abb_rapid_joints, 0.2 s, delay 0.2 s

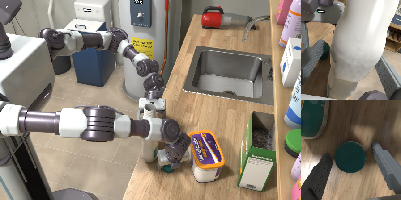R joints 89 -13 -140 37 -35 53 46, 600 72 933, -18 30 -94, 87 50 -1, 70. L joints 49 61 -67 100 -26 31 50, 506 143 1037, 20 -93 -30, -98 -21 0, 90. Torso joints 825. Camera 734 -656 1925, -21 72 -66, 96 27 -1
T_ROB_R: MoveAbsJ [88.8,-12.9,-140.4,37.0,-35.1,52.7,46.0], vmax, fine, tool0;
T_ROB_R: g_MoveTo 70.0;
T_ROB_L: MoveAbsJ [48.6,61.2,-67.4,100.3,-26.4,31.1,50.4], vmax, fine, tool0;
T_ROB_L: g_MoveTo 89.6;
Set_torso [824.7];

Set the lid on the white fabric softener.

T_ROB_R: MoveAbsJ [88.1,-12.9,-140.0,37.2,-35.0,51.4,45.9], vmax, fine, tool0;
T_ROB_L: MoveAbsJ [48.4,59.6,-67.5,100.3,-26.2,29.5,50.1], vmax, fine, tool0;
